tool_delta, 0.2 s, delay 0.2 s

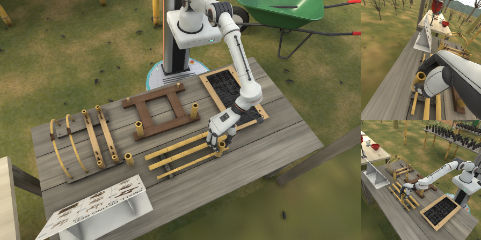R 256 1016 434, 11 94 -32, -95 0 -31, 24, tips 22 43 176, 34 88 178, 8 88 177, -15 61 80, -31 59 72. Base. Camera 1189, 5 87 49, 100 -6 0

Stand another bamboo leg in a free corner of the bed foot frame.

R486499423497499510485t502523493i498487497m500489496r500500500l501500500 B500500500
